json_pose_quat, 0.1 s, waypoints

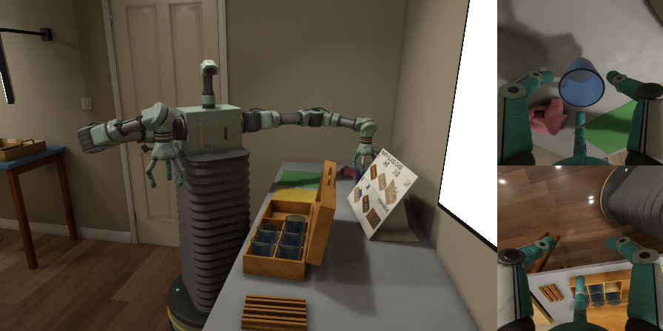R 400 -298 259, 1 0 -100, -17 99 0, 86, tips 0 -51 146, 44 25 146, -44 26 146. L 258 789 99, 0 -1 -100, 63 -78 0, 90, tips 0 53 146, 46 -26 146, -46 -26 147. Base. Camera 1571 -531 670, -86 41 -29, 43 90 -1
{"right": {"position": [0.400, -0.298, 0.259], "rotation": [0.003, -0.084, 0.996, 0.000], "gripper": 0.086, "thumb": [0.000, -0.051, 0.146], "index": [0.044, 0.025, 0.146], "middle": [-0.044, 0.026, 0.146]}, "left": {"position": [0.258, 0.789, 0.099], "rotation": [0.003, 0.943, 0.334, -0.002], "gripper": 0.090, "thumb": [0.000, 0.053, 0.146], "index": [0.046, -0.026, 0.146], "middle": [-0.046, -0.026, 0.147]}, "base": [0.000, 0.000, 0.000]}

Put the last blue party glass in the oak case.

{"right": {"rotation": [0.000, -0.088, 0.996, 0.003], "gripper": 0.087, "index": [0.045, 0.025, 0.147], "middle": [-0.045, 0.026, 0.146]}, "left": {"position": [0.258, 0.789, 0.082], "rotation": [0.001, 0.943, 0.334, 0.000], "gripper": 0.089, "middle": [-0.046, -0.027, 0.147]}, "base": [0.000, 0.001, -0.001]}
